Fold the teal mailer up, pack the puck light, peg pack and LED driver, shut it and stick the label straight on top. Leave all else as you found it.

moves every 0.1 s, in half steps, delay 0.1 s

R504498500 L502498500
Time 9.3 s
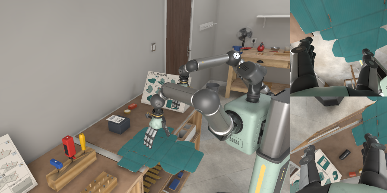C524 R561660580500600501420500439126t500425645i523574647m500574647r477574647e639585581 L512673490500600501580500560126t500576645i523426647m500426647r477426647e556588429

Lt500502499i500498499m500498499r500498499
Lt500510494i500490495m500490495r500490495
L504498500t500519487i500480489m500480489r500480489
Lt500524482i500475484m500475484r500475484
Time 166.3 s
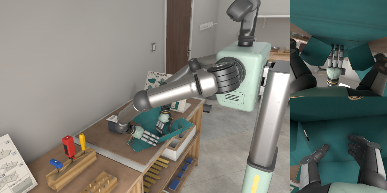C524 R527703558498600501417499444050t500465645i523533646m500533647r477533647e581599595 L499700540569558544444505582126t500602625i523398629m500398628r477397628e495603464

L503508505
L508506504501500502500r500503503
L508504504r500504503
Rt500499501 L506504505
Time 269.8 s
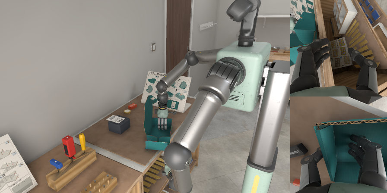C524 R525702576502599511482511402051t500465645i523537647m500535647r477534646e576587595 L526722494492534594503594466051t500535645i523467647m500467647r477467646e525627398

Rm500505501 L508508539e498516526
L506500540e495512523
L506490533
Ri500494501 L505480521
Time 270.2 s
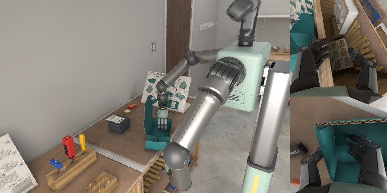C524 R525702576502599511482511402051t500465645i523537647m500535647r477534646e576587595 L527723501492534594503594466051t500535645i523467647m500467647r477467646e524629402

L501472512496500501500
Rr500503501 L500468507493500500500
L501464504493500500500
L499464506490502500500
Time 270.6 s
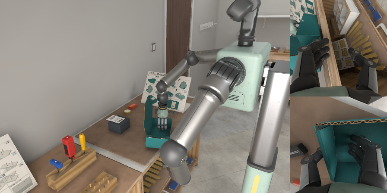C524 R525702576502599511482511402051t500465645i523537647m500535647r477534646e576587595 L527717503491538592503593463050t500535645i523467647m500468647r477467646e521625401

Ri500493501 L499464506490504500500
L497462507490504500500
L497464507490502500500
L496466508488504501500m500497500
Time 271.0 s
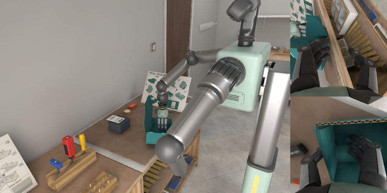C524 R525702576502599511482511402051t500465645i523537647m500535647r477534646e576587595 L527709504493545589503590456048t500535645i523467647m500469646r477467646e517618397

Ri500492501 L495466511488506501500m500496500
L495466511488504501500
Rm500506500 L496470508490504500500m500495501
Ri500492500 L497482507m500495501
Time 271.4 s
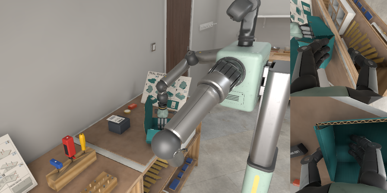C524 R525702576502599511482511402051t500465645i523537647m500535647r477534647e576587595 L526702505495552585501586448048t500535645i523467647m500469646r477467646e514611394

Lm500494501
Rr500504501
Ri500492500m500503501
L501494504498500501500m500495501
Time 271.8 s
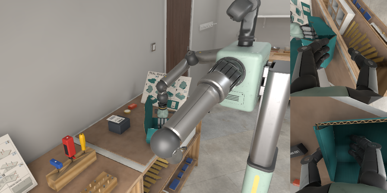C524 R525702576502599511482511402053t500465645i523536647m500537646r477534646e576587595 L525701505496553585501585447050t500535645i523467647m500468646r477467646e513609394

L497480510494504502500m500495501e487482502
L493466515491506504500
Rm500501502 L491462519491506504500
Ri500500501r500504502 L493466522491504504500m500498500
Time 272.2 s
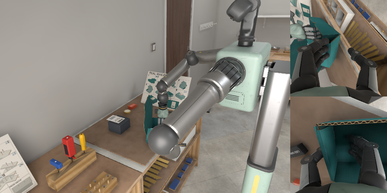C524 R525702576502599511482511402054t500465645i523529647m500538646r477535646e576587595 L524696507498556583497582444053t500535645i523467647m500464647r477467646e511605394

Ri500505500m500500502 L494470526491504504500
L493472532492504503500m500501500
Ri500506500m500499502 L493476535495506503500
Ri500505500 L490482539495506503500m500503499
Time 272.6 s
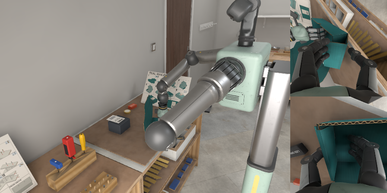C524 R525702576501599511482511402054t500465645i523532647m500538646r477535647e576587595 L523690513499561579493579439053t500535645i523469646m500464647r477467646e509602395

Ri500504500m500498502 L491488543492504503500i500497500
Ri500504500 L494496543488504504500
R511520505m500498501 L493500546480502507500t500499500i500496500m500501500
Rm500498501 L493504542476500507500
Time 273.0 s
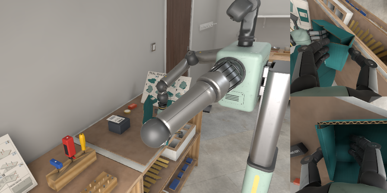C524 R525702577501599511482511402053t500465645i523535647m500537647r477534647e576587595 L522688521501567574488574434052t500536645i523468646m500466646r477467646e505603401

Rm500497501 L493502525483498504500
L491500511494498502500t500498500
Rr500506501 Li500499500m500501500r500501500
Lt500495499i500502500m500503500r500502500
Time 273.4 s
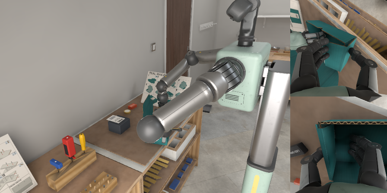C524 R524702577501599511482511402053t500465645i523536646m500537647r477533647e576587595 L522689525500574567485567427053t500536645i523466646m500465646r477467646e501605409

Rm500496501 Lt500494499i500503500r500503500
Ri500501500r500507500 L493502507494492502500
L493510515475476503500e480508558
L491516521459466504500e465508613
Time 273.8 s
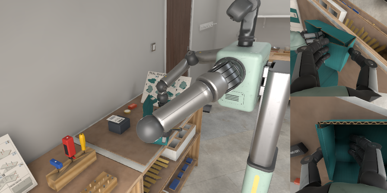C524 R524702577501599512481512402053t500465645i523536646m500536646r477534647e576587595 L522690525497577564487563423051t500534644i523467646m500466647r477470647e501605410

Ri500501501r500506501 L489514522453474503500t500496500e459492646
L486510522450484501500t500498500i500501500m500501500r500499500e460470672
L483518514445490502500t500499500i500499501e477464680
L479536508437496505500i500497502m500499500e503476684
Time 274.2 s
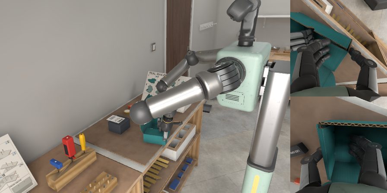C524 R524702577501599512481512402051t500465645i523536646m500534647r477535646e576587595 L523691528490593535497535406050t500536645i523471643m500468646r477470647e493602437

L481552494443508506500t500498500r500499500e517482652
Rm500500501 L482564474454524508500e517492593
Ri500500501 L482566464467526509500t500495500i500499509m500501500r500501500e516506557
R497502500500500500500r500504501 L497502500502498499500t500493499i500502511m500503500r500502500e500502497
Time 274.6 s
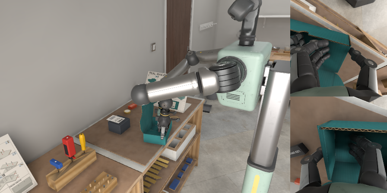C524 R525702577501599511481511402051t500465645i523536646m500534647r477537647e575587594 L521691530492599511485510402051t500535645i523466635m500467646r477469647e492594462

Rr500503501 L498502501502494499500e502504499
Rm500500501 Li500503505r500502500
R506502498m500501500r500501500 Lt500495499i500504501m500503500r500503500
Rm500503500 L507496500i500504500m500503500
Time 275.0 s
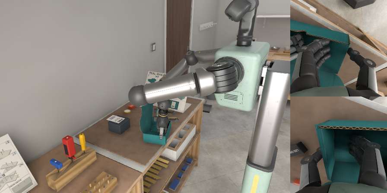C524 R523702577501599510481510402049t500465645i523534647m500532647r477537647e576586595 L519692530494599512486511402044t500531644i523468646m500469646r477471646e492594461

Rr500501500 Lm500502500
R504508499r500499500 L499504498497492502500t500497500
R503518498i500501500m500502500 L493514500493484505500t500498500i500502500
R504520499m500503500r500499500 L492520499492488506500t500499500m500499500r500499500
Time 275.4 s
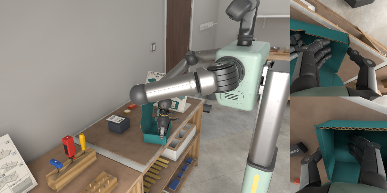C524 R524702577501599511481511402050t500465645i523534647m500533647r477537647e576586595 L520692530492599510490509401041t500530644i523470646m500472646r477473646e492594463

Rm500504500r500499500 L493524497491496504500i500501500r500501500
Ri500503501 L493520497493500500500r500500501
Rm500505501r500499501 Lt500502500i500499500r500498500
Rt500501499i500504501m500506501 Lt500505500i500496500m500496500r500494500
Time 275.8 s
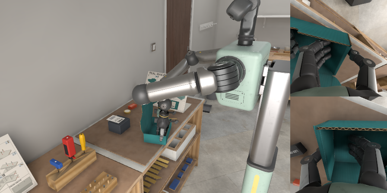C524 R524702577500600510481510402050t500465645i523533646m500532646r477536646e576587595 L519696530490599505493504400041t500530644i523471646m500471646r477472647e494596467

Lr500494500
Rm500507501 Lr500495500
Ri500505502r500498501 Lr500497500
Rt500500501i500501501m500502501
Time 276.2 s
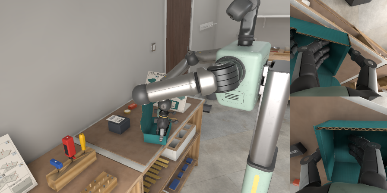C524 R524702577500600510481509402050t500465645i523533646m500533646r477536646e576587595 L518696530490599505493504400049t500534644i523468646m500467646r477466646e494596467

Rt500503500i500499501m500499501 L498504497497502500500t500501501m500500501
Rt500507499i500497500m500497500r500497500 L494512492496510501500i500499501r500501501
Rt500511498i500496500m500496500r500495500 L492516489494516502500r500502501
Rt500509498i500497500r500496500 L491518484495520503500r500503500
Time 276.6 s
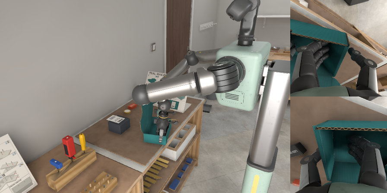C524 R524702576500600509481509402049t500465645i523532646m500532646r477535646e576587595 L518697528490599503488502401051t500535645i523467647m500466647r477465647e494596467

Rt500508499r500497500 L493516483498520504500
Rt500506499i500498500m500498500 L496510488498512501500
Rt500505500i500499501r500499501
Rt500503500i500500501m500500501 Lm500501500
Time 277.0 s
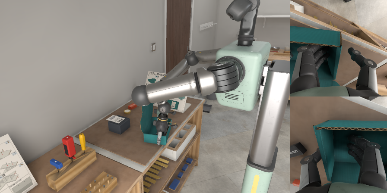C524 R524703576500600510481509402047t500466645i523531645m500531646r477534646e576587595 L516700526489599503477500403051t500535645i523466647m500466647r477467647e494596466

Rr500500501 Li500501499r500501500
Rt500502500i500501501m500501501 Li500502499
Rr500501501 L502502499500502500500t500497499i500501499
Rt500501500 L504502499500506500500t500495500r500500501
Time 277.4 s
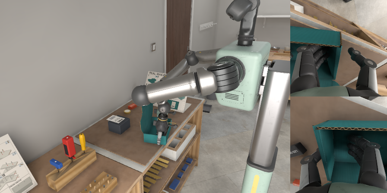C524 R524703576500600510481510402048t500465645i523531646m500531646r477534646e576587595 L516700526489599503477500403051t500535645i523466647m500466647r477467647e494596466

L506502501498508501500t500495500r500499500
L507502503t500495500i500500501r500499500
Ri500502501 L504502502500502500500t500495500r500500499
Lt500495500
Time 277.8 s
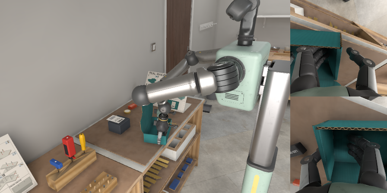C524 R524703576500600510481510402048t500465645i523531646m500531646r477534646e576587595 L517700526488599503474500404046t500530645i523466647m500466647r477466647e494596466

Lt500495500
Rm500502501 Lt500495500i500500499
Lt500495500
Lt500495500
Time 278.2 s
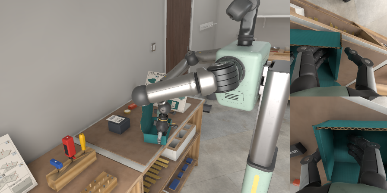C524 R524703576500600510481510402048t500465645i523531646m500531646r477534646e576587595 L517700526489599504473501404041t500525645i523465647m500466647r477467646e494596466

Lt500495500
L504500499t500495500
Lt500495500
Lt500495500
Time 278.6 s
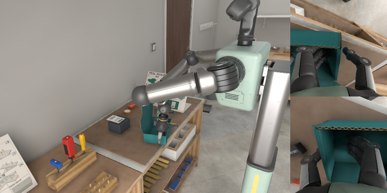C524 R524703576500600510481510402048t500465645i523531646m500531646r477534646e576587595 L517700526489599504474501404035t500519645i523465646m500466647r477467646e494597466

Lt500495500
Lt500495500
Lt500495500
Lt500495500
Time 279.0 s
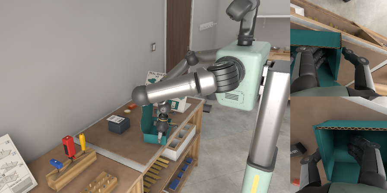C524 R524703576500600510481510402048t500465645i523531646m500531646r477534646e576587595 L517700526489599504474501404030t500514645i523465646m500466647r477467646e494597466

Lt500495500
Lt500497498i500502500m500503499r500501500
Lt500492496i500506500m500507499r500505500
L503502500t500485492i500510499m500511498r500509499
L502502499t500476485i500516497m500516496r500514497
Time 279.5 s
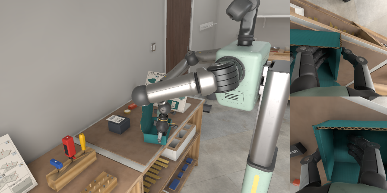C524 R524703576500600510481510402048t500465645i523531646m500531646r477534646e576587595 L517700526489599504474500404027t500511645i523465646m500467647r477467646e494597466

L500504500t500473483i500516497m500517496r500514497
L500504500t500473484i500516497m500517496r500515497
L500504500i500515497r500514497
L498504501
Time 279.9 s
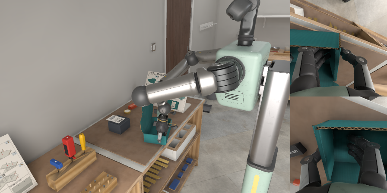C524 R524702576500600510481510402048t500465645i523531646m500531646r477534646e576587595 L517701526489599504473500404019t500507643i523470646m500471646r477472645e494597465

L497504500
hold
L499504498
L498504497
hold
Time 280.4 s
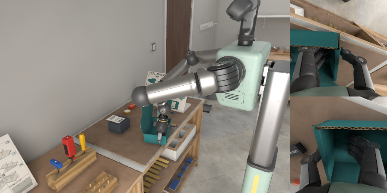C524 R524702576500600510481510402048t500465645i523531646m500531646r477534646e576587595 L517701525489599504473501404018t500507643i523470646m500471646r477473646e494597464

L497504495
hold
hold
L497502492
Lt500476485i500516496r500514496
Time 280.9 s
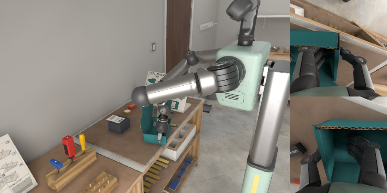C524 R524703576500600510481510402048t500465645i523531646m500531646r477534646e576587595 L516701525489599504473501404018t500506643i523470646m500471646r477472646e493597464

L496500491
hold
L496498488
hold
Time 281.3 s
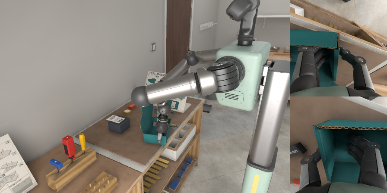C524 R524703577500600509481509402048t500465645i523531646m500531646r477534646e576587595 L516701525489599505473501404017t500506643i523470646m500471646r477472646e493597463

L496498488t500478486m500518495r500516496
Ri500501501m500501501
Rt500502500i500500501m500500501
hold
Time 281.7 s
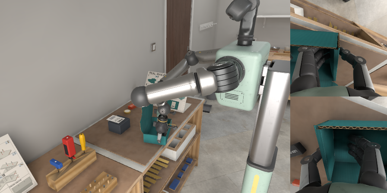C524 R523702576500600509481509402049t500465645i523532646m500532646r477534646e576587595 L516701524489599504473501404017t500505643i523470646m500471646r477471646e493597463

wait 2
L498496490
L496496488
L496496488
Lt500479487
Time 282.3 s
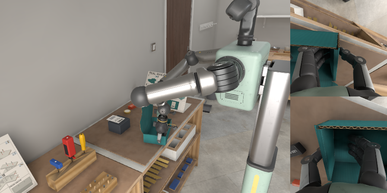C524 R523702576500600509481509402048t500466645i523533646m500532646r477535646e576587595 L516701524489599504473501404017t500505643i523470646m500471646r477471646e493597463

Rm500500501 L498494490
hold
Rt500499500i500500501m500501501r500498501
Rr500497501
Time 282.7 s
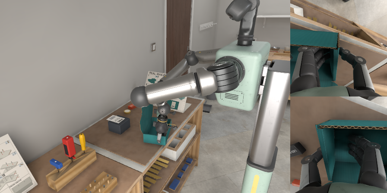C524 R523702576500600509481509402048t500466645i523533646m500532646r477535646e576587595 L516700524489599504473501404017t500505643i523470646m500471646r477471646e493596462

hold
hold
Rr500496501 L499498491503500500500
L500500493509500499500
Rm500502501r500495501 L498500494510500498500t500480488r500516495
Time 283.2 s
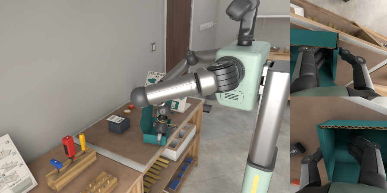C524 R523702576500600509481509402049t500466645i523533646m500532646r477535646e576587595 L516701523489599506473503404015t500504642i523471646m500472646r477472646e493596461

L500500497512500496500t500479488i500517495m500518495r500517495
L502498499512500496500
Ri500501502 L503498500512500496500e494496467
Rr500495501 L502498503514500495500t500482490i500511497m500513497r500514496
